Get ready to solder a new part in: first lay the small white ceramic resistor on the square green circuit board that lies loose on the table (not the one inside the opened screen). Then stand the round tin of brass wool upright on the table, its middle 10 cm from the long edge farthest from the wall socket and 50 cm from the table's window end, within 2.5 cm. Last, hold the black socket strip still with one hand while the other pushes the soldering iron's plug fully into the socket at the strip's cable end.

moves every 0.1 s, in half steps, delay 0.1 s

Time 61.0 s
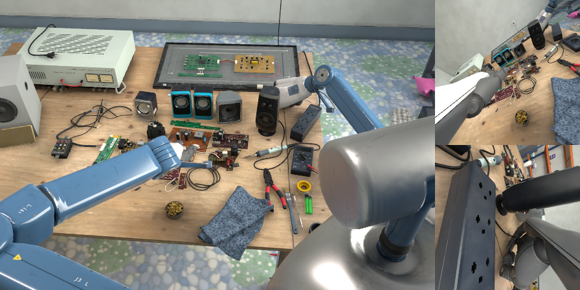C544 R559779589486582555403500476000t524553652i526584654m509564589r486560580l469559572e637739466 L467740453500600500509500400042t579352605i538297637m506282645r475294639l443325621e404645337

Rt500501500m500500501r500501500l500500501
Rt500495501i499504501m500498506r500498505l502497503
Rt499487502i498510502m500497511l501499506
Rt499485503i498512502m500499509r500497511l501497511
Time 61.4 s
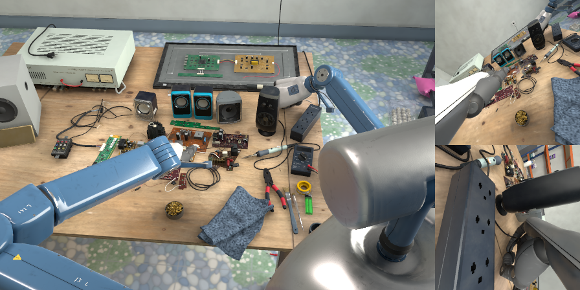C544 R559779589486582555403500476000t524552653i526583654m509563592r486560582l469558574e637739466 L467740453500600500509500400042t579352605i538297637m506282645r475294639l443325621e404645337

Rt500486504i498512503m500500507
Rt501489503i499509502m499501507r500499506
Rt501491503i499507502r500500503l501500502
Rt501493501m500500504r500500502
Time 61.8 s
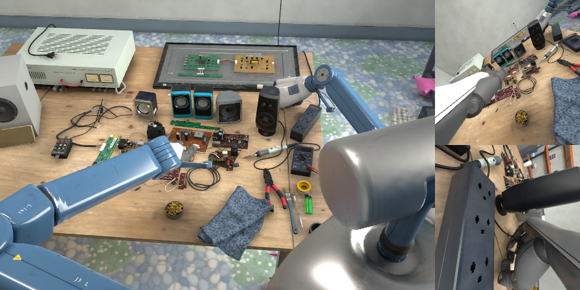C544 R559779589486582555403500476019t523539655i524596656m509562603r486557592l469556584e637739466 L467740453500600500509500400042t579352605i538297637m506282645r475294639l443325621e404645337

Rt502495500
Ri499501501
Rt502501500i500502501
Rt501507499i500497499m500500498r500500499l500500499
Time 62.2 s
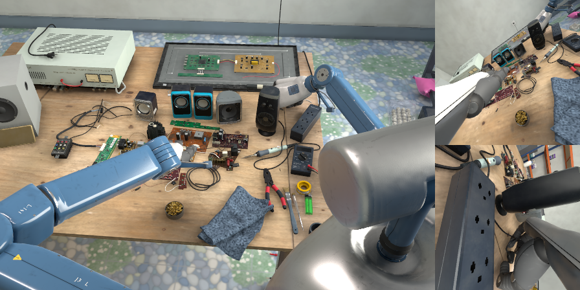C544 R559779589486582555403500476025t524534654i524598656m509562606r486557593l470556584e637739466 L467740453500600500509500400042t579352605i538297637m506282645r475294639l443325621e404645337

Rt501513497i501492497m500499495r500500496l500500496
Rt501517495i502486495l501500496
Rt501514496i502487496m500500495r500500496l501501496
Rt500492503i499505503m500500503r500500503l500500503
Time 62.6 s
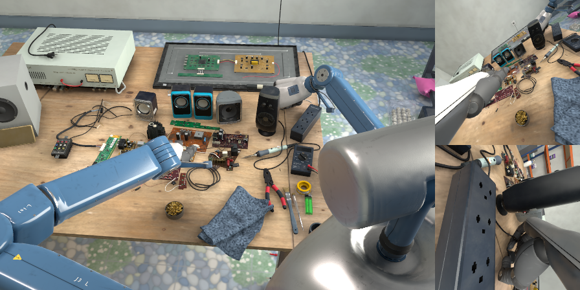C544 R559780589486582555403500476005t524548651i525588652m509561601r486557590l470556581e637739466 L467740453500600500509500400042t579352605i538297637m506282645r475294639l443325621e404645337

R500492500502496499500i498511505m500500503r500500503l500500503
R498488501502494499500i497514506m500500503l500499503
R495492504500492500500t500493502i499509504m500501503r500500502l500500502
R497494503i499505502
